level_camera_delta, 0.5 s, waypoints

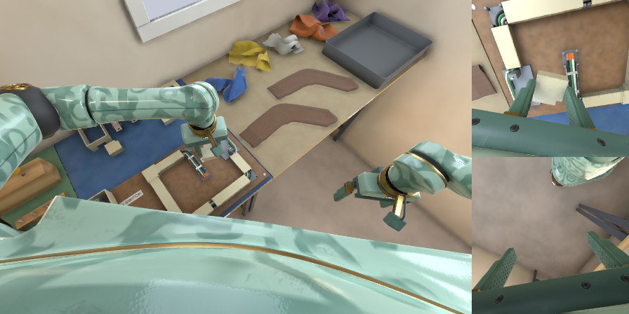R 330 531 141, 0 100 -1, -99 0 14, 110. L -81 541 297, 0 100 0, -97 0 -25, 45. Base. Camera 645, 0 89 45, 100 0 0

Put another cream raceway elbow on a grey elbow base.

R500500500 L604524466500457500490 B500500500
